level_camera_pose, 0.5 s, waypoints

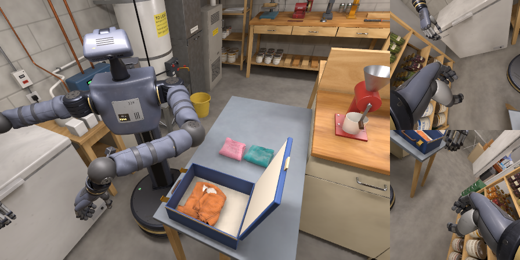R -726 632 351, 0 100 0, 87 0 -49, 35, tips 15 22 124, 21 72 125, 4 72 126, -12 72 122, -27 74 109. L -376 612 356, 7 100 1, 100 -7 4, 42, tips 15 -18 124, 21 -75 126, 4 -75 125, -12 -75 122, -27 -78 109. Base. Camera 854, -6 64 77, 100 9 0
R319658338500600500587500451035t500500500i500500500m500500500r500500500l500500500 L406653339507600501600493504042t500500500i500500500m500500500r500500500l500500500 B500500500

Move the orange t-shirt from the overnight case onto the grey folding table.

Rl500501500 L406653339507600500600493504042 B500500679
